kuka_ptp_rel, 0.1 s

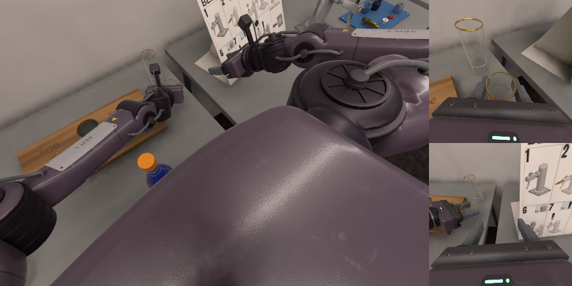R joints 83 126 -109 134 -15 -14 -98, 399 -444 157, 79 -2 -62, -3 -100 0, 76. L joints 67 -15 -105 58 -12 -29 -87, 535 -324 56, 56 -62 -56, -74 -67 0, 53. Torso joints 782. Base. Head -50 64. Camera 94 -52 612, 28 -33 -90, -76 -65 0

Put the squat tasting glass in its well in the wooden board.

R: PTP_REL {A1 0.00, A2 -0.02, A3 0.02, A4 0.03, A5 -0.02, A6 -0.05, A7 0.02}
L: PTP_REL {A1 1.68, A2 2.72, A3 1.68, A4 3.97, A5 -2.08, A6 -1.27, A7 0.94}
L: GRIP(47.2)
